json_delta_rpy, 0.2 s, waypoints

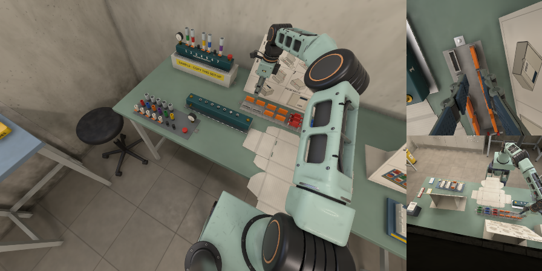R 665 219 104, -1 -1 -100, 100 -2 -1, 24. Base. Camera -21 168 702, 45 25 -86, 48 -88 0

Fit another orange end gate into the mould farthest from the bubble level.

{"arm": {"position": {"x": 10.0, "y": 19.2, "z": -22.0}, "rotation": {"roll": 0.8, "pitch": -0.3, "yaw": -1.5}}, "base": {"forward": 0.0, "left": 0.4, "turn_left": 0.0}}
